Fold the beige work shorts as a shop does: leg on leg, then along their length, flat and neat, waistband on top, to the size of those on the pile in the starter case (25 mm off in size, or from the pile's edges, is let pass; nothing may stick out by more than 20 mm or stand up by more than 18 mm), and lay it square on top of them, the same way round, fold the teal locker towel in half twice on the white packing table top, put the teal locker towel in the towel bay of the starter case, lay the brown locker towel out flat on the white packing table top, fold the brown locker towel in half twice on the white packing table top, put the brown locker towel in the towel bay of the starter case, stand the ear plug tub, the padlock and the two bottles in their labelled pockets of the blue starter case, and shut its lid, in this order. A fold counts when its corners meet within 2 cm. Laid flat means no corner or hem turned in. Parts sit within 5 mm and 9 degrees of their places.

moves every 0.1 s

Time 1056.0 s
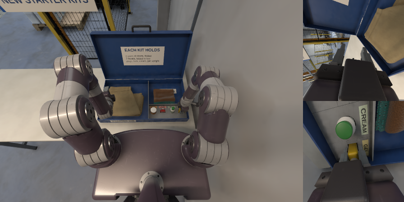C562 R558725348500600500500500600030e556599331 L427669358478550584512587451051e438572317 E500562

R500501499
hold
hold
R500499499500500500510
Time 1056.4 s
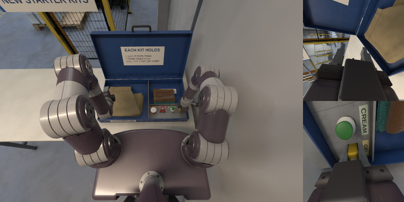C562 R559725348500600500500500600030e556600332 L427669358478550584512587451051e438572317 E500562

R500498499500500500514
hold
R500497499
hold
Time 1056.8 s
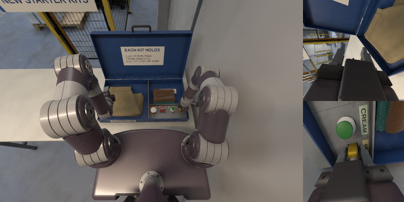C562 R558724348500600500500500600044e556599331 L427669358478550584512587451051e438572317 E500562

hold
hold
R500495500 L504493502501501500500
R500491500 L507487505502502499497
R501488499 L510484507503502498500
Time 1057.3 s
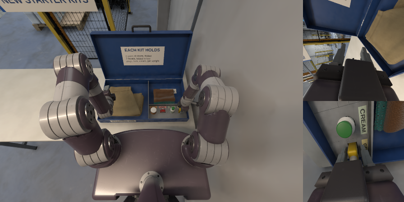C562 R559722348500600500500500600044e556597331 L429667360480549585512587452048e439569316 E500562

R500487498 L511483508503503498500
R500486499 L512481510504503499500
R500485499 L513479511504503499500
R500484500 L514478512504503498500
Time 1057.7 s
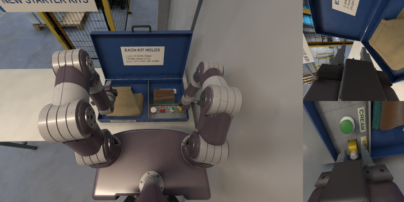C562 R559716348500600501500499600044e556592330 L434659364484545588512589456048e443564313 E500562

R500484499 L515477514505504498496
R500484499 L516477515505504498500
R500484499 L516476516505504498496
R500484499 L517476517505504497500
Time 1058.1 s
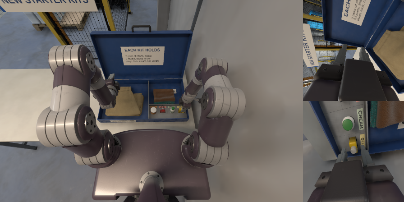C562 R559710348500600501500499600044e556585328 L441649371490539592513592462042e447558310 E500562

R500485499 L518476518505504497500
R500485498 L518476520505504499500
R500485497 L519475521504503501500
R498485491 L520474522504502501500
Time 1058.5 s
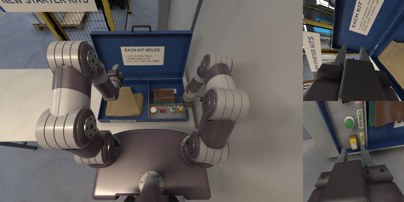C562 R559703347500600500500500600044e555579326 L449639381495533594513594468042e452553307 E500562

R497484485 L521474523504502501497
R497485479 L521473524503502502500
R496486475 L521473524503502502500
R496488473 L521474525503502502500
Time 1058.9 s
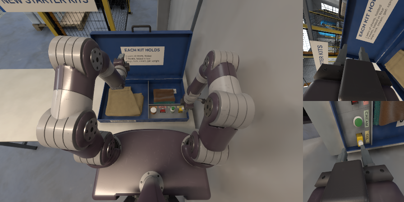C562 R557697339500600501500499600044e554572321 L458628392497528596510596472039e456549305 E500562

R496491472 L521476526503502502500
R496494475 L520478526503502501500
R495497476e497497487 L519481527504502501500e504500504
R496499477e498498490 L517484527504501502497e507505511
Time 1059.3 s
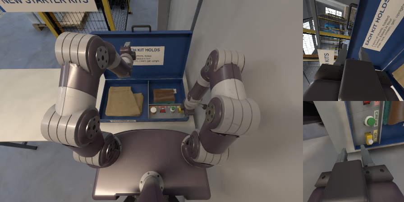C562 R555693328500600501500499600044e553567316 L467618404499524597507597476039e460548307 E500562

R496499477499500500503e500498500 L515487527503501502500e505503509
R496500479e500498505 L513491526503502502500e506509514
R496501480e500500504 L511496526e505512516
R496500480 L509498526501501501500
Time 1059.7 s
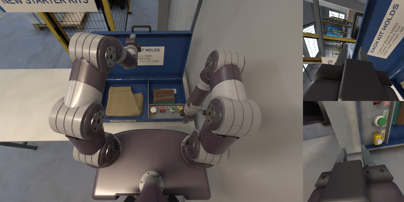C562 R554695319500600500500500600047e553568316 L474615417500520598504598480036e463553313 E500562

R496500480 L507499526499501502500
R496501481 L506500524
R497501482500500500503 L505499523499500501500
R497501483 L504500522498500501500
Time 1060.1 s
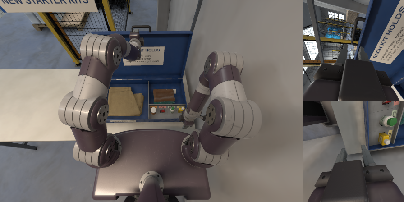C562 R552695311500600500500500600050e553569316 L477615428500522598501598478036e465558320 E500562

R497501485 L503502521498500501500
R497501486 L502502519499500501500
R498501489 L501502515499500501500
R498500493 L499501508
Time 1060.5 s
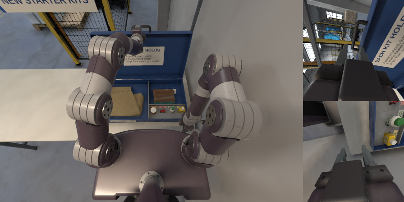C562 R551696305500600500500500600050e552570315 L479616437500524597500597476036e466563325 E500562

hold
hold
hold
R500500499 L499499499
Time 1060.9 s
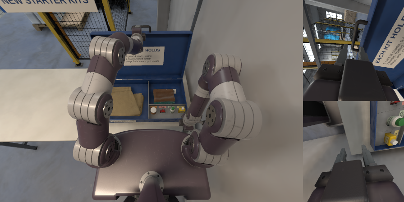C562 R551696305500600500500500600050e552570315 L479616438500524597500597476036e466563325 E500562

hold
L498499499
hold
L498498499
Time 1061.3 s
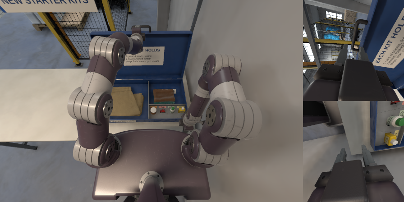C562 R551696305500600500500500600050e552570315 L479616438500524597500597476036e465563325 E500562

hold
hold
hold
L500500501500500500496
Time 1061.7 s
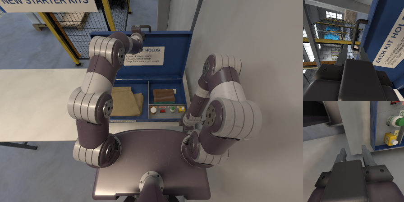C562 R551696305500600500500500600050e552570315 L478616438500524597500597476035e465563325 E500562

L500501504500500500493
L500501506499500500500
L501502508499500500497
L501501509
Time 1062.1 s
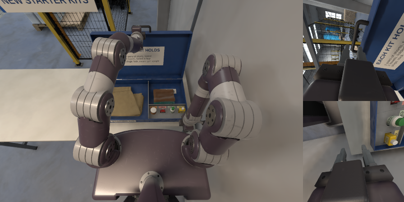C562 R551696305500600500500500600050e552570315 L479617442500525597500597475026e466566327 E500562

L500503510499500500500
L499502512
L499502512
L500502512
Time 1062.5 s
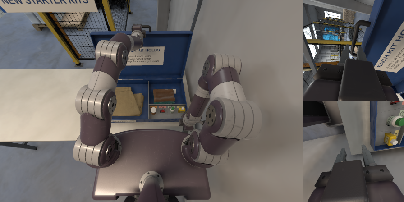C562 R551696305500600500500500600050e552570315 L479619448500526596500596474026e466570331 E500562

L500503513
L499502513
L499502512
L500502511
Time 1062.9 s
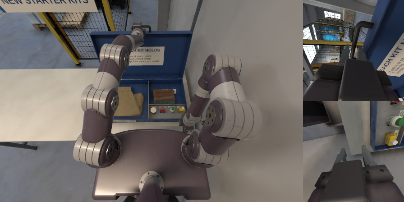C562 R551696305500600500500500600050e552570315 L479621454500526596500596474026e466577335 E500562

L500502511
L499502509
L499501506
L500500503
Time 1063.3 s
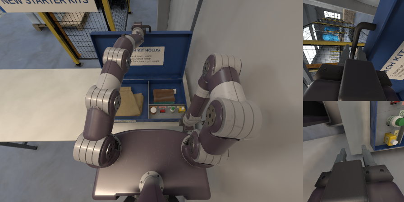C562 R551696305500600500500500600050e552570315 L479622458500526596500596474026e466582338 E500562

hold
hold
L499498498
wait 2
L499499498
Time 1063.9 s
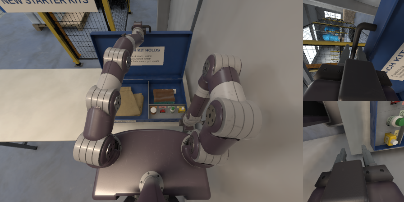C562 R551696305500600500500500600050e552570315 L479622459500526597500597474026e466583338 E500562

L498499497
hold
L499499498
hold
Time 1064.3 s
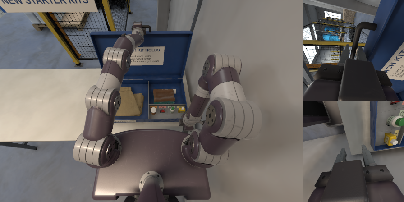C562 R551696305500600500500500600050e552570315 L479622458500526597500597474026e466583338 E500562

hold
L499499498500500500495
L499499498
L499499498500500500495
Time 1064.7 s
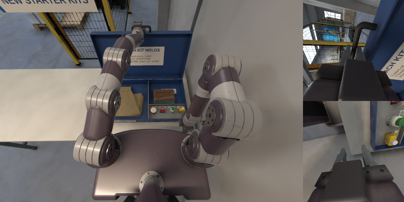C562 R551696305500600500500500600050e552570315 L479622458500526596500596474016e466583338 E500562

hold
L500499498501500500495
hold
L500498499500500500496
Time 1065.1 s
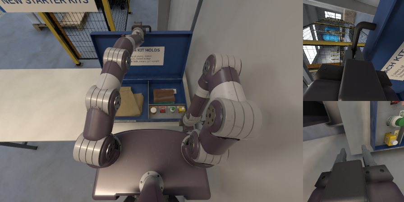C562 R551696305500600500500500600050e552570315 L479622458500526597499597474014e466583338 E500562

hold
L499498499500500499496
L499498499500500499505
hold
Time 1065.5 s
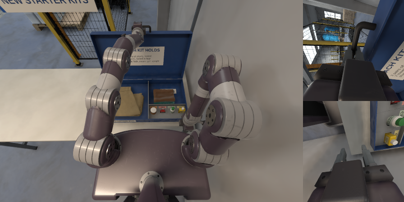C562 R551696305500600500500500600050e552570315 L479622458500526596499596474014e466583338 E500562

hold
hold
hold
L500497495501500500500
L500495491
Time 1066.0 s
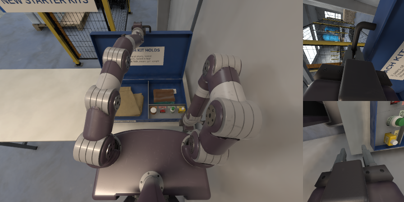C562 R551696305500600500500500600050e552570314 L479622457500526597499597474014e466582337 E500562

L500494486501500499500
L500492482501500499500
L500492480501500499500
L500492480502501499500
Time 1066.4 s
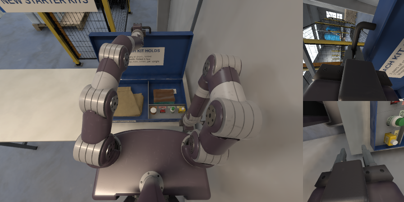C562 R551696304500600500500500600050e552570314 L479620451500523597499597477014e466575333 E500562

L500493481502501499500
L499493482
L499494483501500499500
L499494483502500499500
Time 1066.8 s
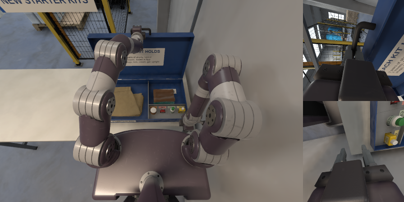C562 R551696304500600500500500600050e552570314 L479618444500521598499598479014e466569329 E500562

L499494485
L499495488
L499496493501500499500
hold
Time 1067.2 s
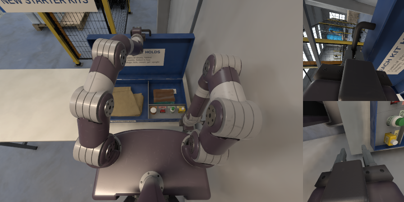C562 R551696305500600500500500600050e552570315 L479617440500520598499598480014e466566327 E500562

L499495498
hold
L499496497
L499496493
L499496488502500499500
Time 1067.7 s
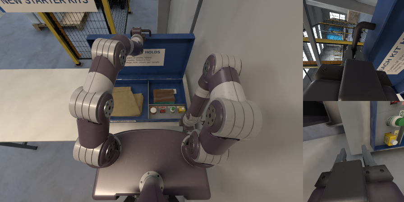C562 R551696304500600500500500600050e552570314 L479617439500519598499598481014e466566326 E500562

L499496484
L499496481501500500500
L499496479502500499500
L499497477
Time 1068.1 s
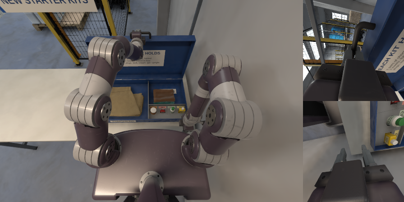C562 R551696304500600500500500600050e552570314 L479616431500516599499599484014e466562322 E500562

L499497476
L499498475500501499500
L499499474
L498499475
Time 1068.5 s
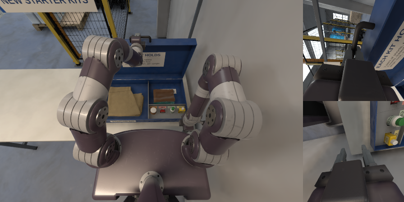C562 R551696305500600500500500600050e552570315 L479616421500515599499599485014e466557317 E500562

L498500476
L498500477
L498501478499500499500
L498501480
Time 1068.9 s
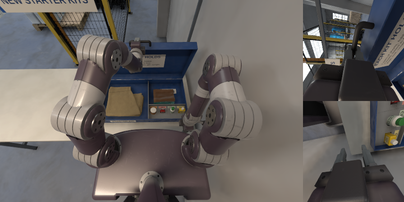C562 R551696305500600500500500600050e552570315 L479616412500516599499599484014e465554312 E500562

L498501483
L498500487
L498500492
hold
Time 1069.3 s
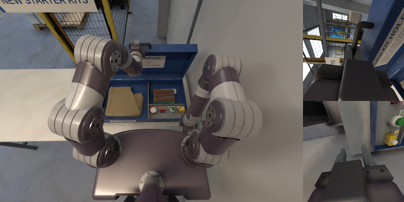C562 R551696305500600500500500600050e552570315 L479617408500516599499599484014e465553310 E500562

hold
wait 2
L498499500 B499500500
L498499502 B497500500
L498499503 B495500500
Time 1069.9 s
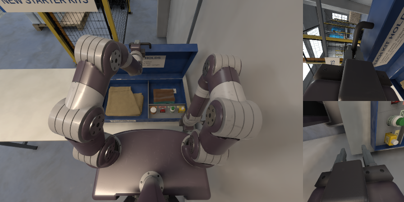C562 R551696305500600500500500600050e552570315 L479617409500516599499599484014e466553310 E500562

L498499504 B493500500
L498499506 B492500500
L498499507 B491500500
L498499508 B489500500
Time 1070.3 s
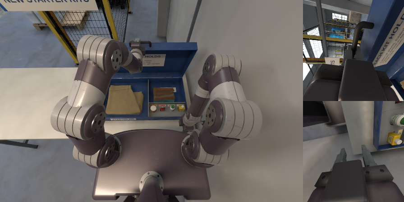C562 R551696305500600500500500600050e552570315 L479617413500516599499599484014e466554313 E500562

L498499509 B488500500
L498499510 B487500500
L497499512 B486500500
L497499512 B485500500
